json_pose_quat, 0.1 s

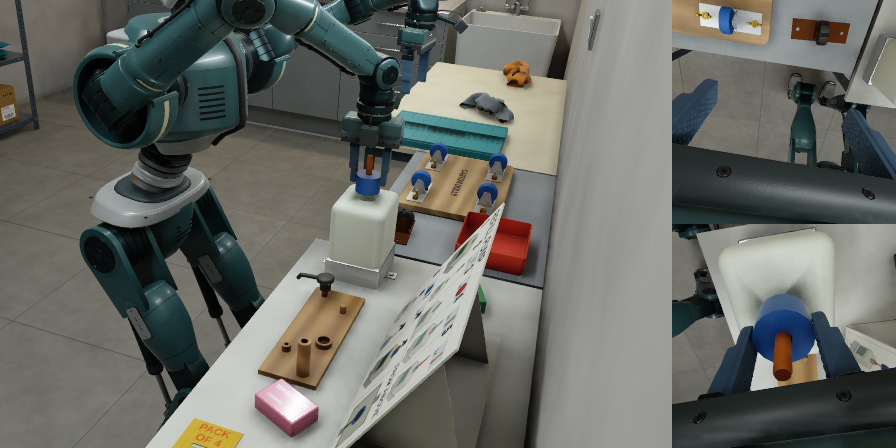R 431 21 210, 1 0 -100, 99 16 1, 48. L 418 307 332, 0 0 -100, 0 -100 0, 110. Base. Camera 811 -1091 707, -33 83 -46, 91 40 7
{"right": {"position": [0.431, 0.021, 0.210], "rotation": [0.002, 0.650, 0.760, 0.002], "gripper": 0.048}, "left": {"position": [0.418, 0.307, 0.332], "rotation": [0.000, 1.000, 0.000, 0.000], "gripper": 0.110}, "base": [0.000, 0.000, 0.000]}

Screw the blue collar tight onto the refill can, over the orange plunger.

{"right": {"position": [0.431, 0.021, 0.211], "rotation": [0.004, 0.646, 0.763, 0.006], "gripper": 0.059}, "left": {"position": [0.417, 0.307, 0.332]}}
